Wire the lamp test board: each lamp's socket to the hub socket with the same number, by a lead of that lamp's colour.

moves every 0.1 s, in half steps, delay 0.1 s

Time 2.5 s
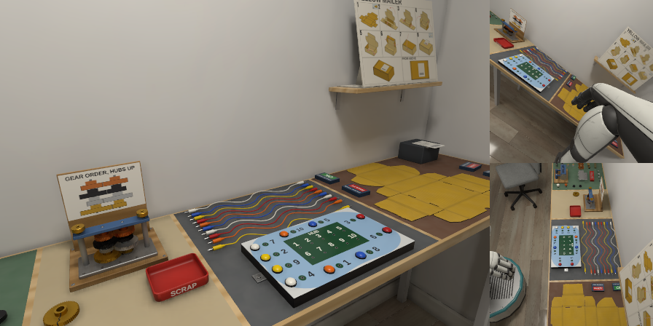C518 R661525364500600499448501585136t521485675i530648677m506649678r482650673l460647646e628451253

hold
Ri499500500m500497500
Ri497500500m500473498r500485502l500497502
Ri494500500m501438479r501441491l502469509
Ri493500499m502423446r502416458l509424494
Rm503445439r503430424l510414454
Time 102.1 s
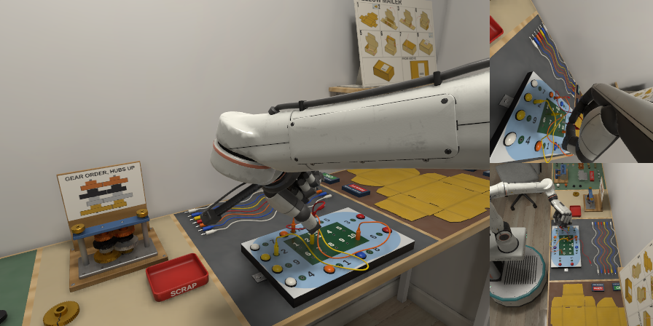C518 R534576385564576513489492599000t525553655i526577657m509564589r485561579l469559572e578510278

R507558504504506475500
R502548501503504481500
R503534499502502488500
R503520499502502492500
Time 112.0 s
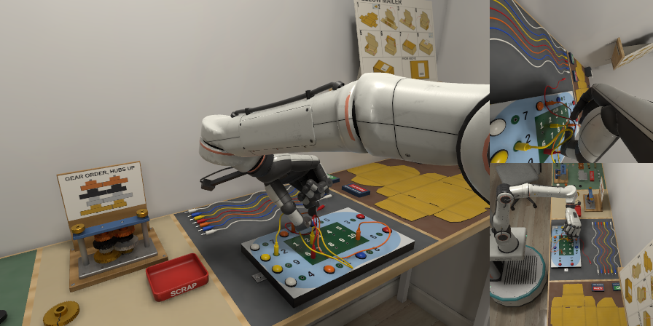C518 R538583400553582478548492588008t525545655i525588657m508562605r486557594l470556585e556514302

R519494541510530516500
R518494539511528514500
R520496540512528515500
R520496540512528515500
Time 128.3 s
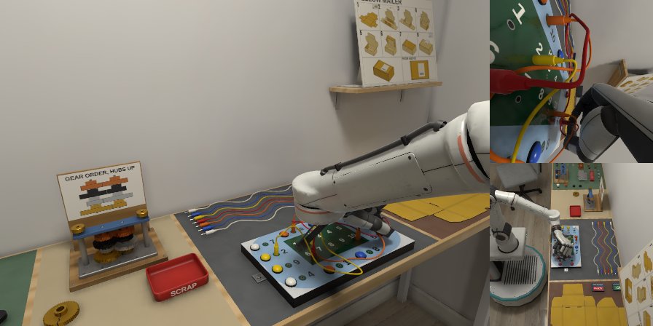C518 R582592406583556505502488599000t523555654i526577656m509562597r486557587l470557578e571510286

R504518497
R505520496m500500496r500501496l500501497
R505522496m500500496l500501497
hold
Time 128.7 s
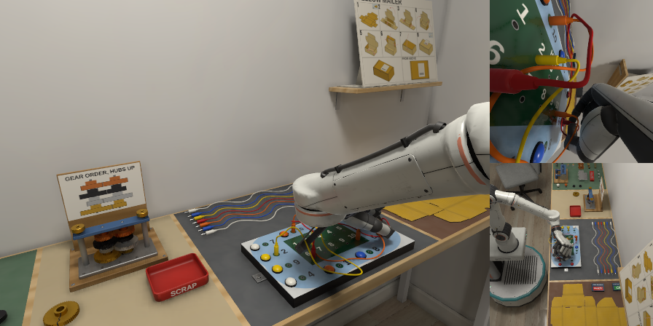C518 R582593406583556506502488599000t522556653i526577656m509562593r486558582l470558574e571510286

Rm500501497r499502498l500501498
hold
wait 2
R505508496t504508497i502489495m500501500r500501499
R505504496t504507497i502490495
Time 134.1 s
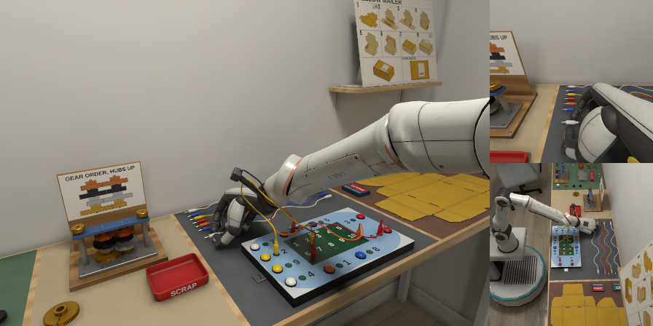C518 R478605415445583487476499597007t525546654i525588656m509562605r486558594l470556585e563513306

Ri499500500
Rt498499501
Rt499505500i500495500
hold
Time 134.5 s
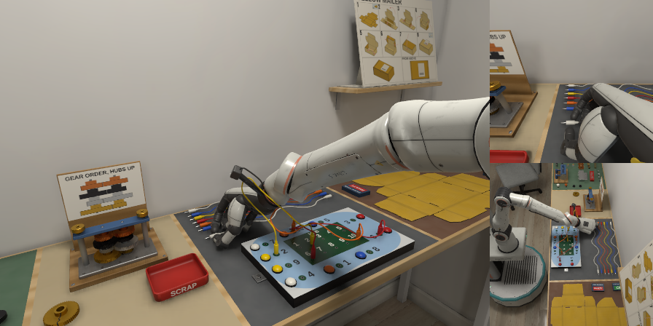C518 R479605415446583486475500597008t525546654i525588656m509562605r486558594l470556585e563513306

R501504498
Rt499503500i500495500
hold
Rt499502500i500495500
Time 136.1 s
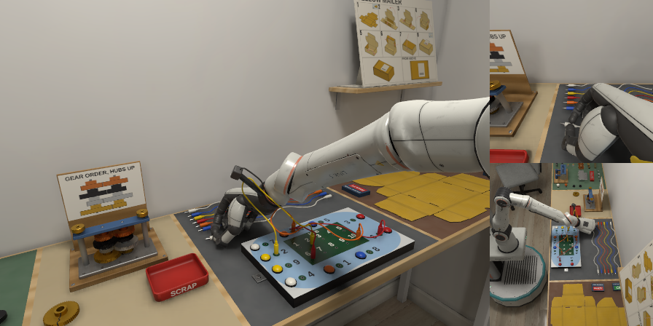C518 R479605415446583486475501597000t526552654i527577656m510562595r486558585l470558577e563513306

Rm500501496r499501496l500501497
hold
R498500499502498496500
R498494499504498493500m500502499r500502498l500500499
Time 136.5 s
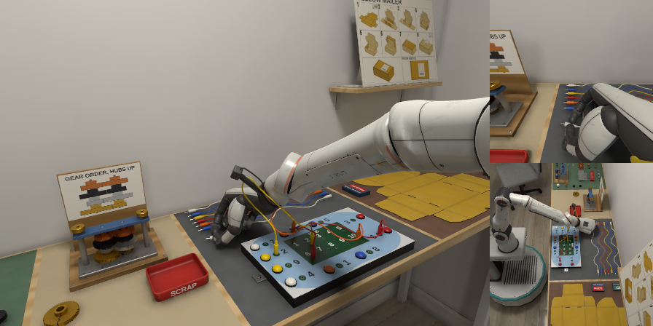C518 R479605415446583486475501597000t526552654i527577656m510563590r486559581l469559573e563513306

R500484496505500487500
R501472494507500479500
R509464487509500473500
R526464471509500469500
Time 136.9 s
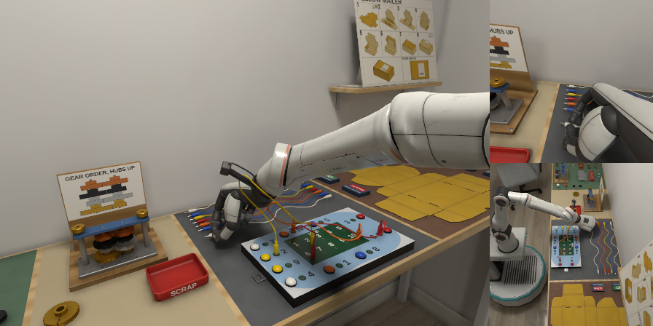C518 R479602414457590489475500597000t525553655i527577656m510564589r486561579l469559572e563513303

R542460459510500467500t500506497i501494497
R553462449510500467500
R558464440509500466500
R562464437509500464500
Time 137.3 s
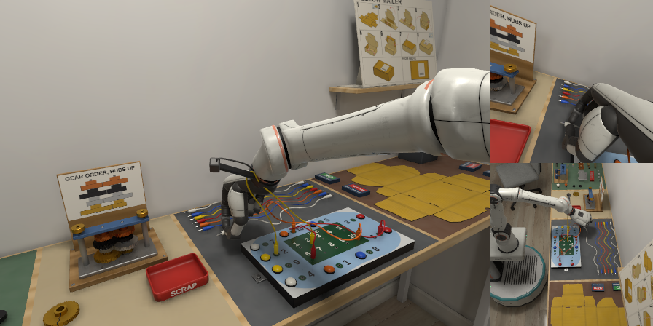C518 R490595405479598496475498597000t525553655i527577656m510564589r486561579l469559572e567510292

R561462439509500462500
R557456437507502461500
R557444433510506455500
R553432428510508451500
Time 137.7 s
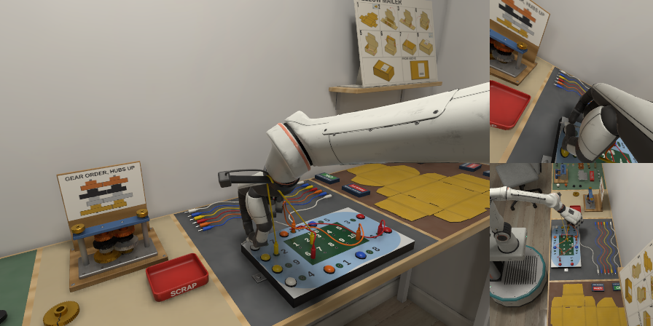C518 R506593393499600503472497596000t525553655i527577656m510564589r486561579l469559572e576510278

R539416430512508450500
R499494493502500501500 B500500500
R498494481
hold
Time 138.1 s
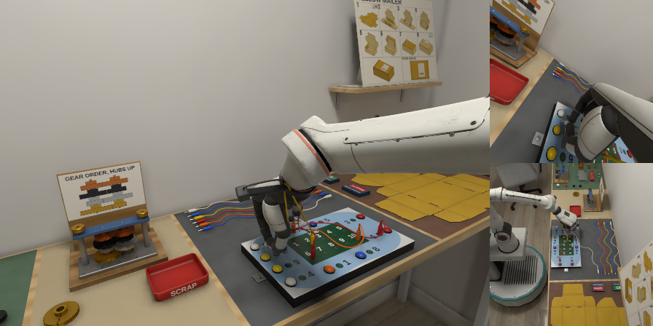C518 R514594391503600505469496595000t529554653i526578657m510564589r486561579l469559572e580511271

hold
hold
R499476488
R500478491505506491500
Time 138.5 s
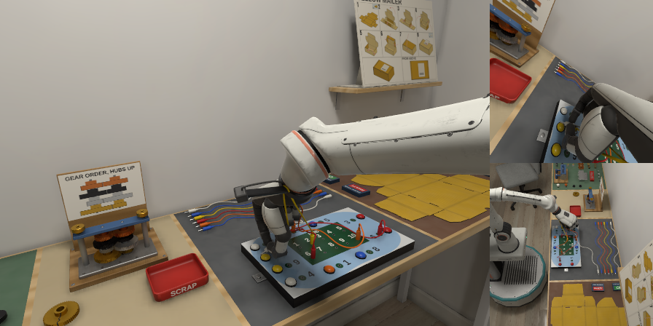C518 R513596389505600502470499596000t526554654i526578657m510564589r486561579l469559572e580510272

hold
R500480491
hold
R501482494
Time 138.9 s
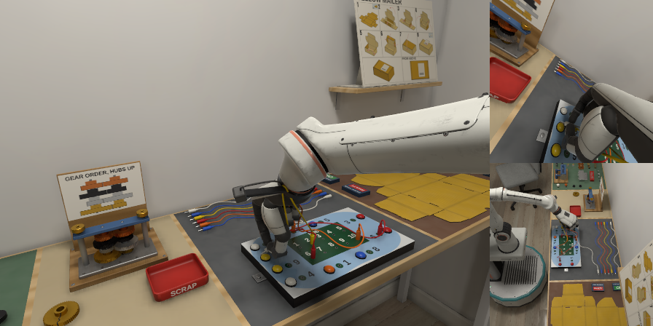C518 R513596390506600502471500596000t526554654i526577657m510564589r486561579l469559572e579510273

hold
R500482496
R500484496
R500484496
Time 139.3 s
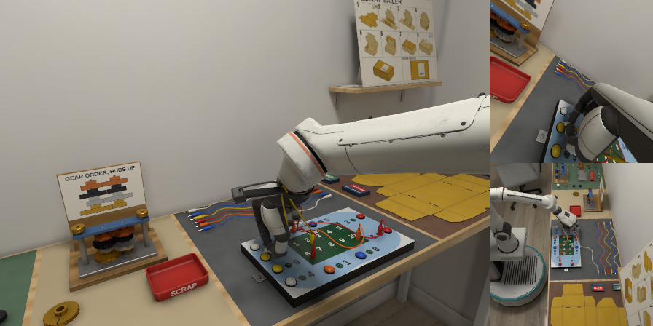C518 R513596390506600502471500596000t526553654i527577657m510564589r486561579l469559572e579510273

hold
R501480494507502495500
R499474493511498497500
R497466494514494498500
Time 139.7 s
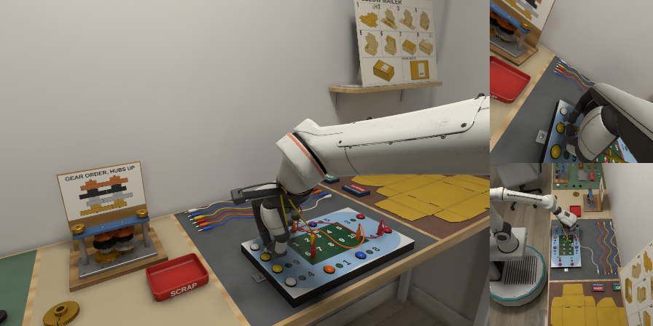C518 R513596390507600504470498595000t526553655i527577656m510564589r486561579l469559572e579510273

R495458497516492499500
R491452504516488499500
R488450510514486498500
R487450516513486496500
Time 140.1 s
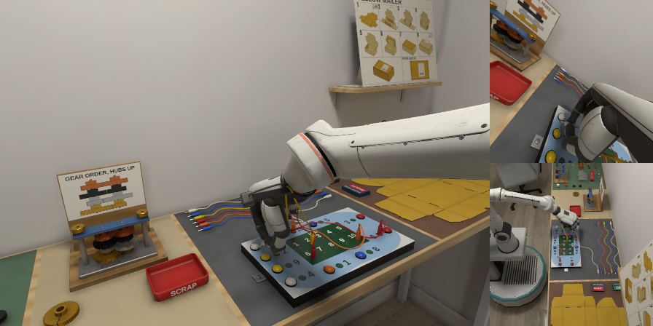C518 R511593393503599513460489591000t526553655i527577657m510564589r486561579l469559572e581511270

R488450523512486495500
R491450531508488493500
R494476537503490490500
R497490546501492489500
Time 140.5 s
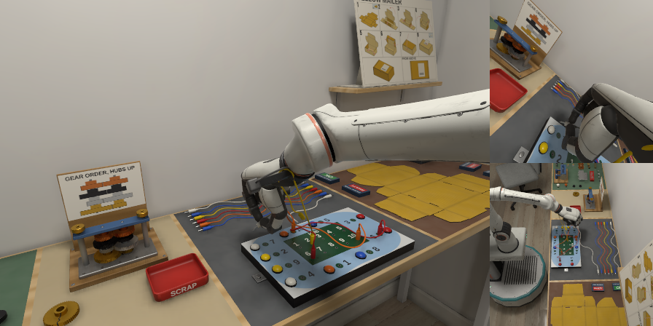C518 R509585399503598520450484585000t526553655i527577657m510564589r486561579l469559572e579510271

R501488546502494492500
R502488544502494492500
R500488538502494492500
R500490530503496495500
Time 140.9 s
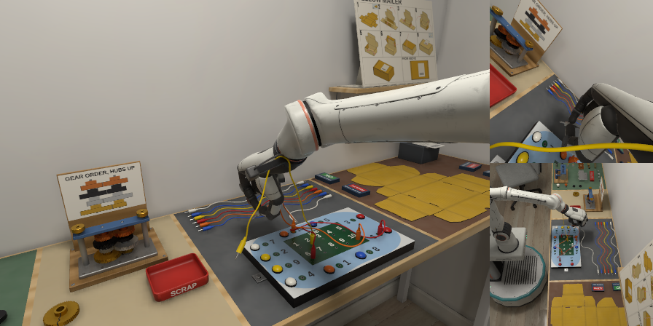C518 R509582409508598521444488582000t526553655i527577657m510564589r486561579l469559572e574510280

R501494516
R502498505
Rt499505498i500496498
Rt499503499i500497499m500499501r499500501l501500501
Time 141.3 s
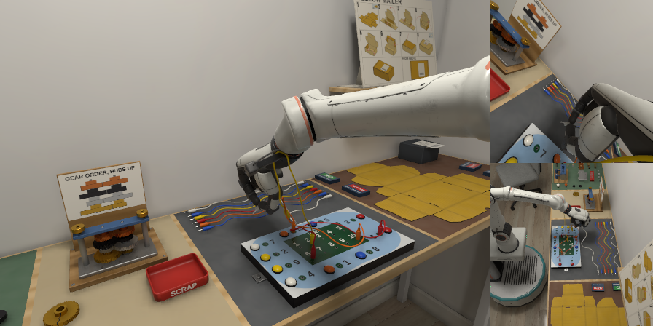C518 R509582413509597521443488581000t526553655i527577657m510564589r486561579l469559572e572510284

Rm500499503r500500503l501499502
Rm500499504r500499503l501499503
Rr500499503
hold
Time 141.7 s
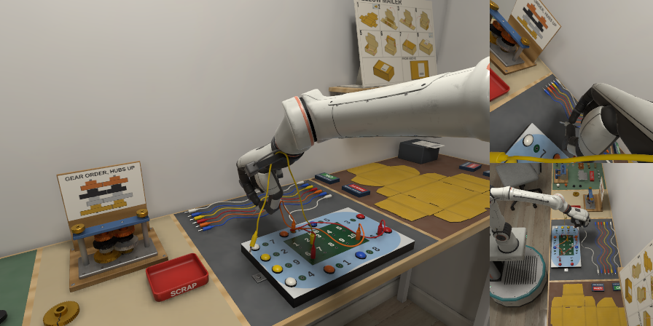C518 R509582413509597522443487581000t525553655i526577657m510563593r486560582l469558575e572510284

Rm499500502l501500501
hold
hold
hold
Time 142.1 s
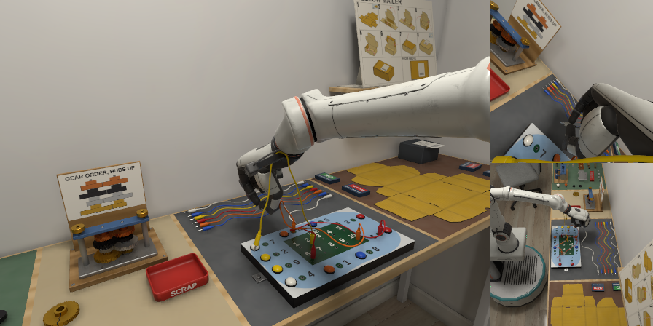C518 R509582413509597522443487581000t525553655i526577657m509563594r486559584l469558576e572510283

hold
hold
hold
hold
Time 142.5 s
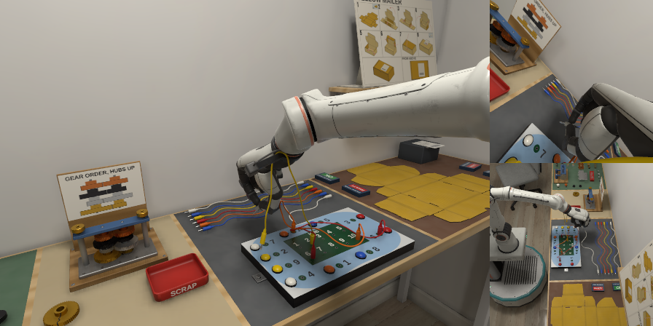C518 R509582413509597522443487581000t525553655i526577657m509563594r486559584l469558576e572510283

hold
hold
hold
hold
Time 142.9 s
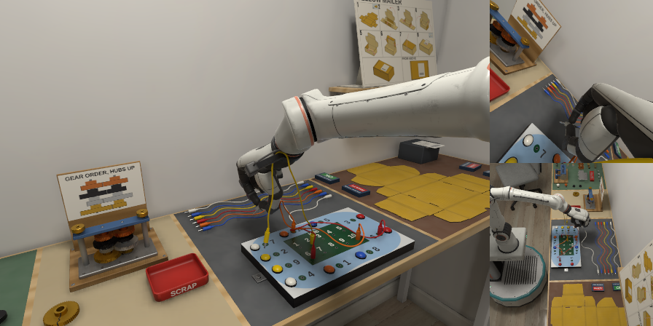C518 R509582413509597522443487581000t525553655i526577657m509563594r486559584l469558576e572510283

hold
hold
hold
hold
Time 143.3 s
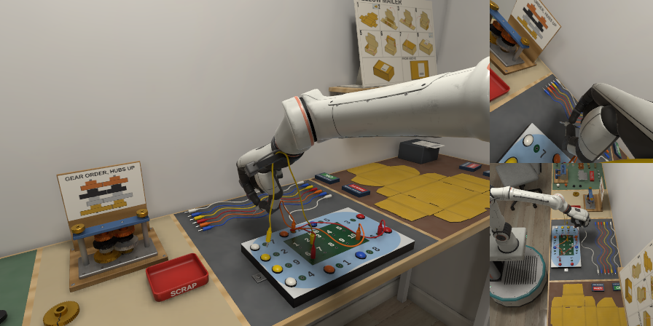C518 R509582413509597522443487581000t525553655i526577657m509563594r486559584l469558576e572510283

hold
hold
hold
hold
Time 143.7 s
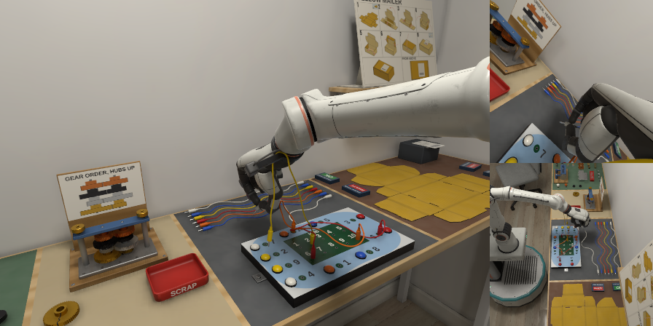C518 R509582413509597522443487581000t525553655i526577657m509563594r486559584l469558576e572510283

hold
hold
hold
hold
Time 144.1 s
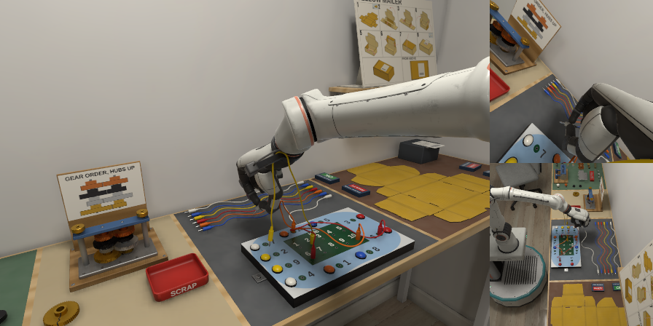C518 R509582413509597522443487581000t525553655i526577657m509563594r486559584l469558576e572510283

hold
R499500506501504498500
R497504519499508497500
R492510537498514495500
R490516549499522493500
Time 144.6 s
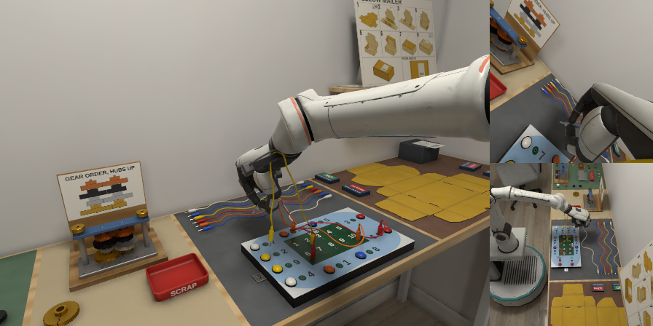C518 R508582414511597521445488583000t525553655i526577657m509563594r486559584l469558576e571510285

R487518556499524493500r500500501
R490518558500526491500t500504498i501496498m500500499r499500500
R500520556501528485500t500505498i501495498m500500498r500501498l500500499
R510518550504528479500i501495497m500501497r500501497l500501498
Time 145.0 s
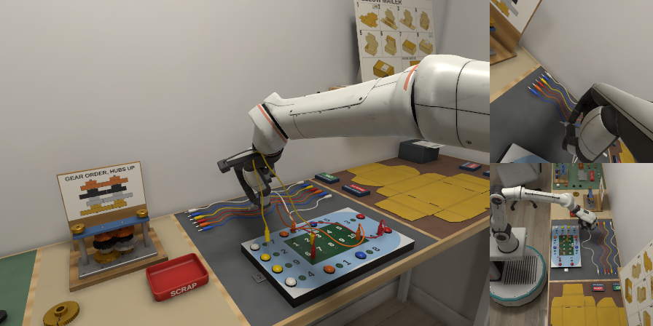C518 R507586426520597517460492591000t525553655i526577657m509563594r486559584l469558576e564512299

R524516541504528475500t500506497i501494497m500501497r500501497l500501497
R534512531505526473500m500501497r500501497
R539512525504522471500
R543512522501522467500
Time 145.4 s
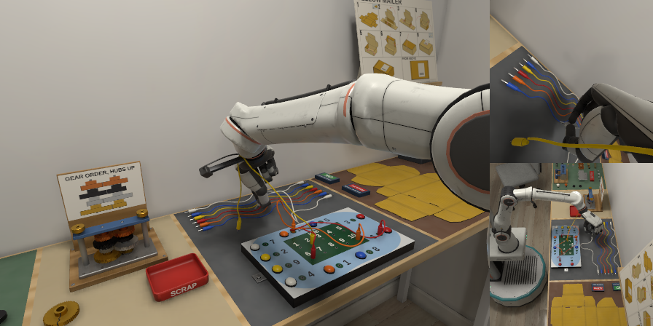C518 R512589435538592512479496598000t525553655i526577657m509564591r486560581l469559573e555516310

R543512522500520466500l500500499
R544508520500518466500
R545500517501516464500
R545492514501512464500
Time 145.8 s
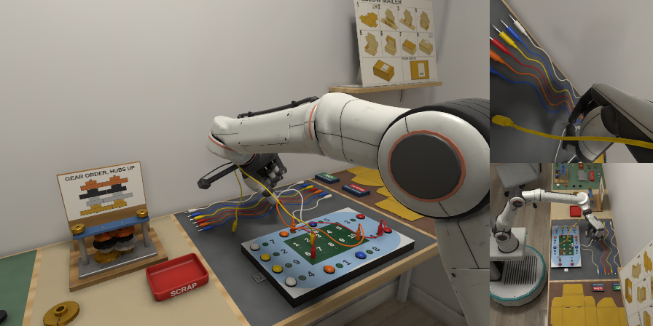C518 R522591440560580505493499600000t525553655i526577657m509564590r486561580l468559572e548522319

R542486510500506466500
R539482507500502469500
R538480504500502469500
R538482504500502469500
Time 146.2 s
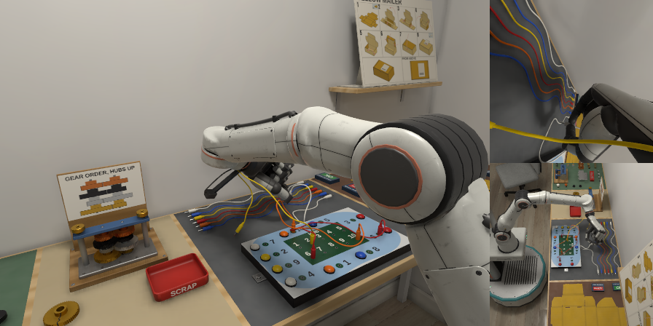C518 R532587442577564501499500600000t525553655i526577657m509564590r486561579l468559572e544526324

R540482505500502470500
R540482505500502470500
R539480507500502470500m500500499
R537480506500502470500
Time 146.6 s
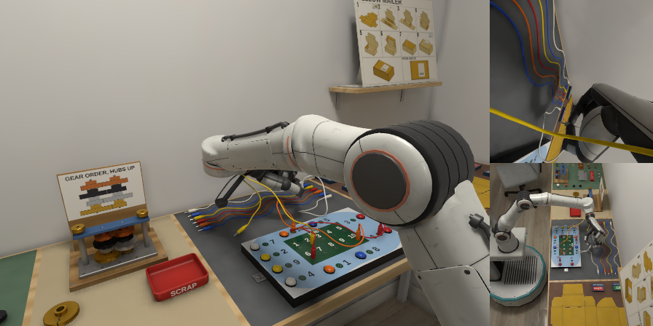C518 R541583444589546500500500600000t525553655i526577657m509564590r486561579l468559572e543528327

R537482506500502470500
R536484505500500473500
R526488502501500480500
R518490500500500487500
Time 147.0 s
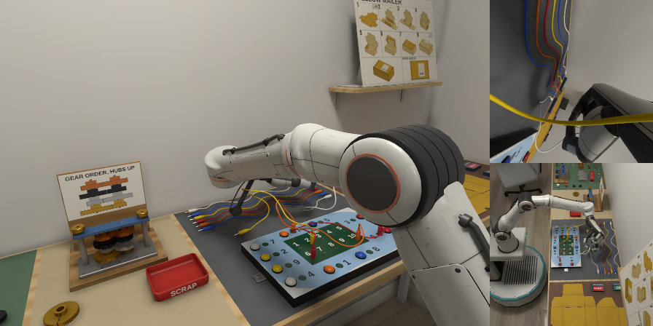C518 R549578445596526499501500600000t525553655i526577657m509564589r486561579l468559572e543529329

Rt500505498i501495497
Rt500503498i500497498m500500502r500500501l501500501
Rm500499503r500499502l502499502
Rt500503499m500499504r500499503l502499503
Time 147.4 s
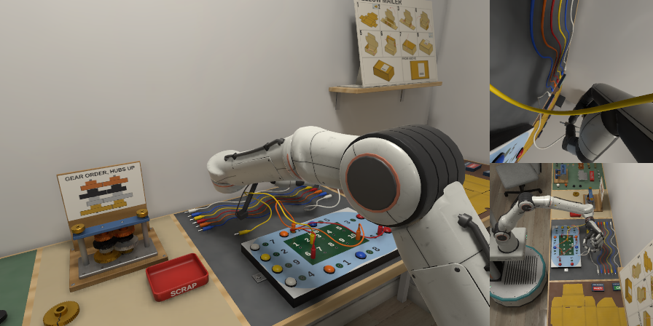C518 R551576445598520499501500600000t525553655i526577657m509564589r486561580l468559572e543529329

R503498499m500499504r500499503l501499503
hold
hold
hold
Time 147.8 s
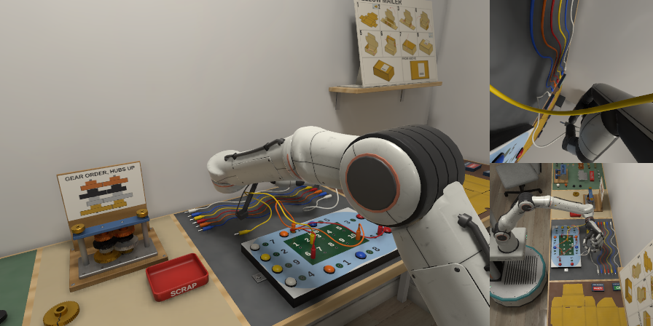C518 R551576445598520499501500600000t525553655i526577657m509562593r486560583l469558576e543529329

R504494500500500496500
R508490502500502491500
R514484503500502487500
R521476504500500482500
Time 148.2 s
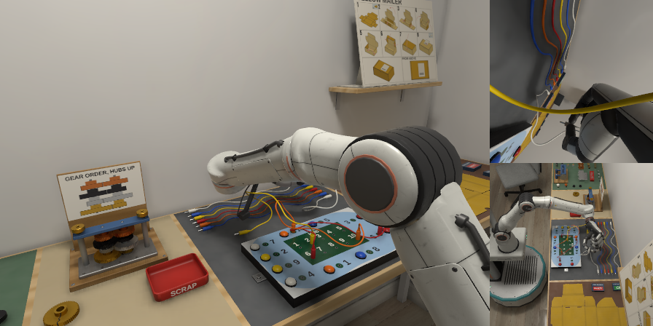C518 R553575446599516498502500600000t525553655i526577657m509562594r486560584l469558576e543530330

R525472504499500479500
R526472507500500478500
R527472505499500479500m500500501r500500501
R528472503499500479500t500504498i501496498r499500500
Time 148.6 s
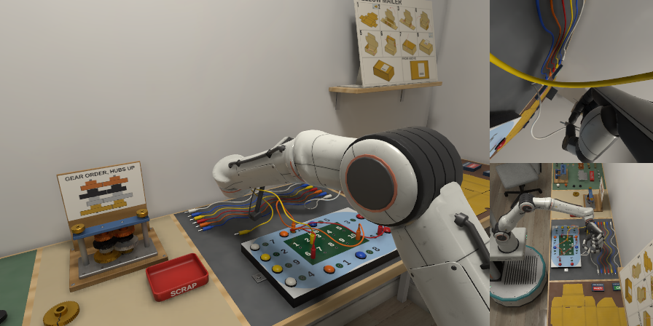C518 R558568447600501498502500600000t525553655i526577657m509562594r486560584l469558576e543530331

R526470502500500482500t500503499
R523474503499500484500
R517480502499500488500
R512486502502500492500
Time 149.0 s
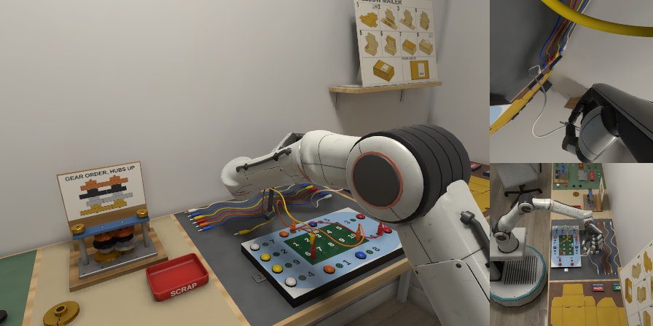C518 R563562448599488499501500600000t525553655i526577657m509562594r485559584l469558576e545529331

hold
hold
hold
hold
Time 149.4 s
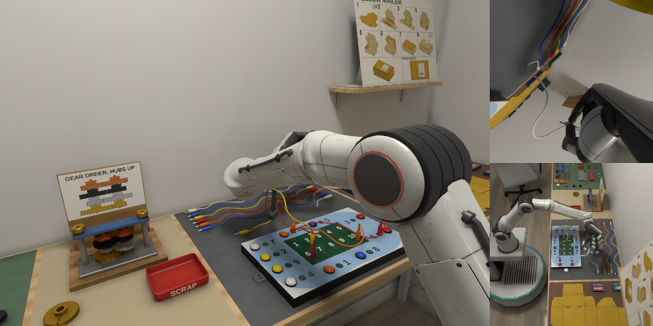C518 R564561448599486498501499600000t525553655i526577657m509562594r485559584l469558576e546529331

hold
hold
hold
hold
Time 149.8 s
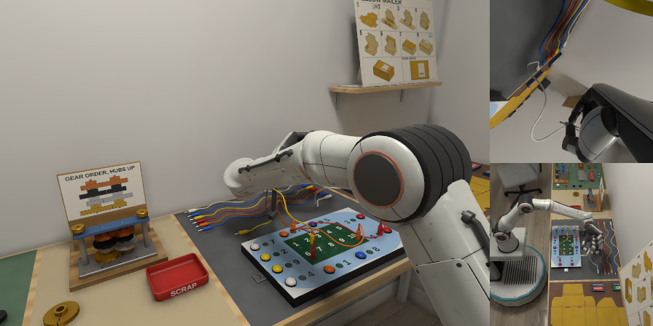C518 R564561448599486498501499600000t525553655i526577657m509562594r485559584l469558576e546529331

hold
hold
hold
hold
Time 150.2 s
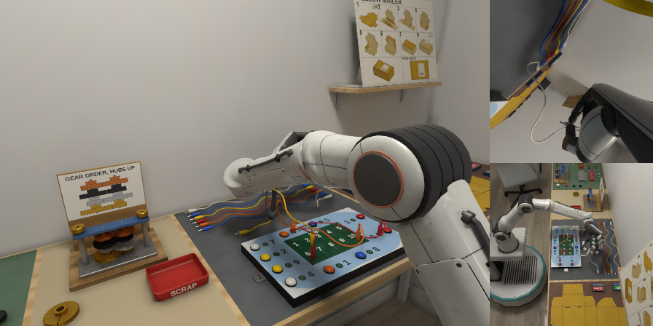C518 R564561448599486498501499600000t525553655i526577657m509562594r485559584l469558576e546529331

hold
hold
hold
hold
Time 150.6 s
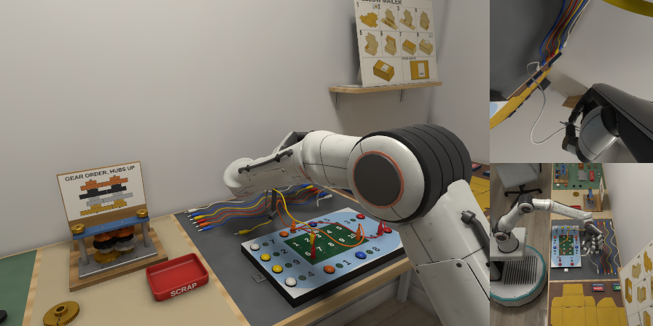C518 R564561448599486498501499600000t525553655i526577657m509562594r485559584l469558576e546529331

hold
hold
hold
hold
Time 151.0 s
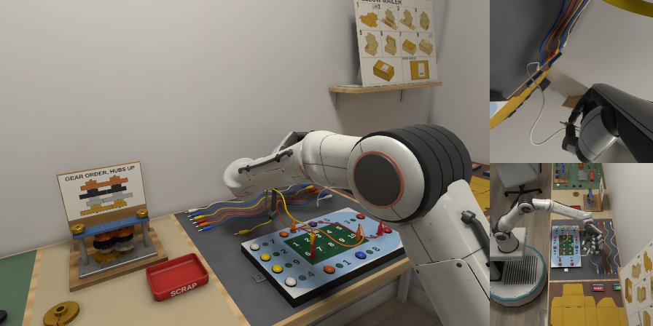C518 R564561448599486498501499600000t525553655i526577657m509562594r485559584l469558576e546529331

hold
hold
hold
Rt500503498i500497499r500500501
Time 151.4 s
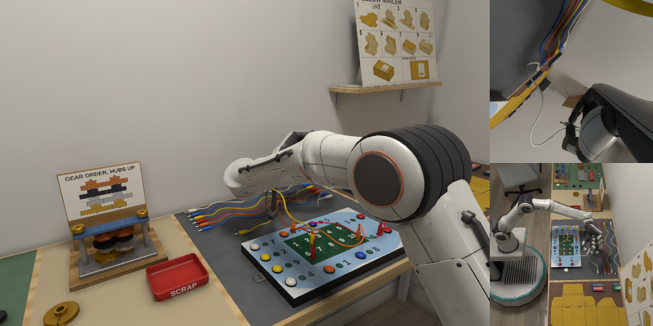C518 R564561448599486498501499600000t525553655i526577657m509562594r485559584l469558576e546529331

hold
hold
hold
hold
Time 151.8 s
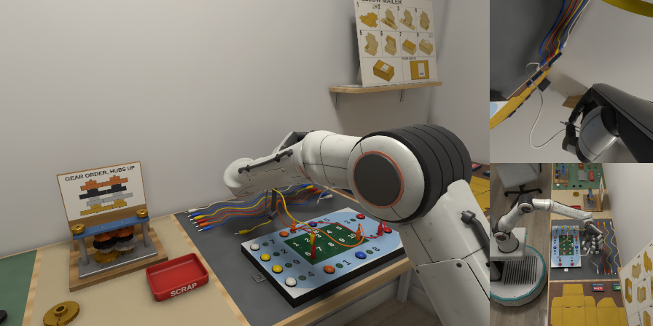C518 R564561448599486498501499600000t525553655i526577657m509562594r486559585l469558576e546529331

hold
hold
hold
hold
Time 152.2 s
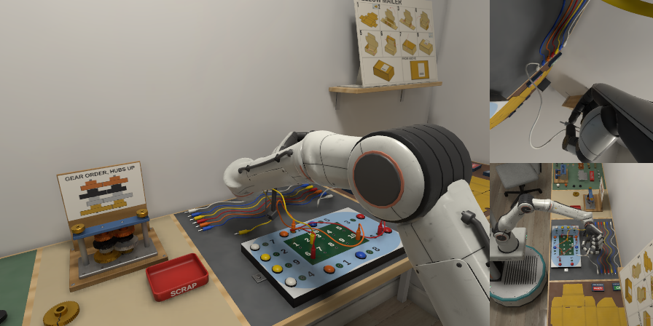C518 R564561448599486498501499600000t525553655i526577657m509562594r486559585l469558576e546529331

hold
hold
hold
hold
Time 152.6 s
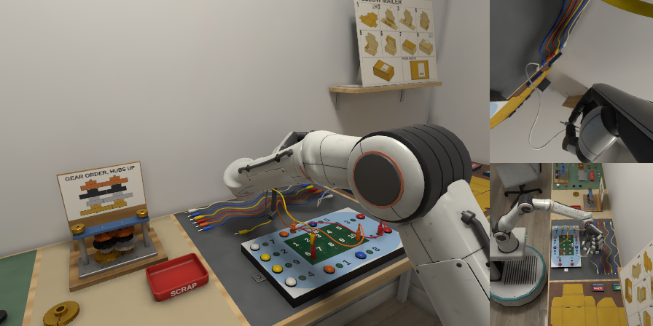C518 R564561448599486498501499600000t525553655i526577657m509562594r486559585l469558576e546529331

hold
hold
hold
hold
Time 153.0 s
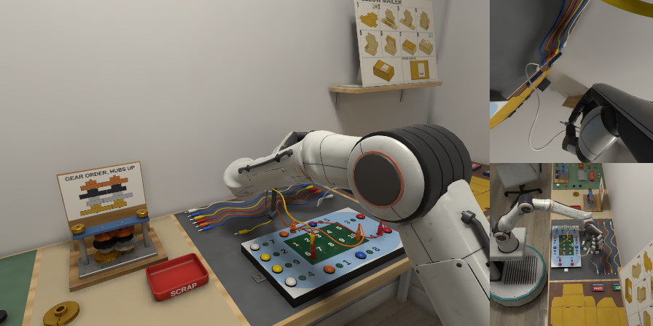C518 R564561448599486498501499600000t525553655i526577657m509562594r486559585l469558576e546529331

hold
hold
hold
hold
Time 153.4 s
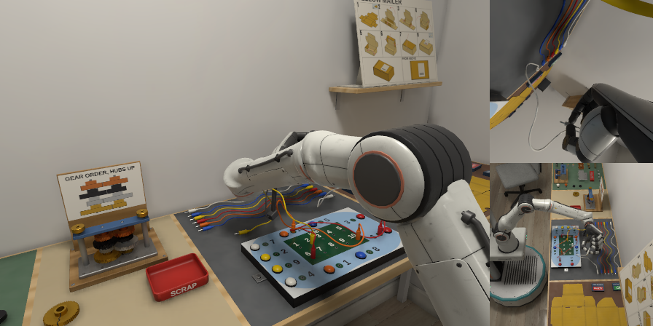C518 R564561448599486498501499600000t525553655i526577657m509562594r486559585l469558576e546529331

hold
hold
hold
hold
